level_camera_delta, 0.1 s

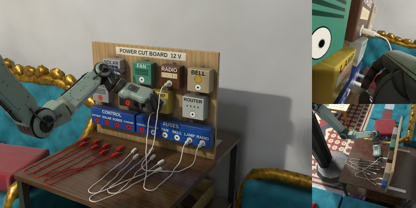R -16 504 1442, 40 89 22, 83 -24 -51, 0, tips 21 44 128, 26 68 132, 8 54 75, -14 52 67. Base. Camera 694, 0 31 95, 100 1 0

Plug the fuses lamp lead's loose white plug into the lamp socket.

R504499507500499500501t502511495i501488493m500500500r500501500 B500500500
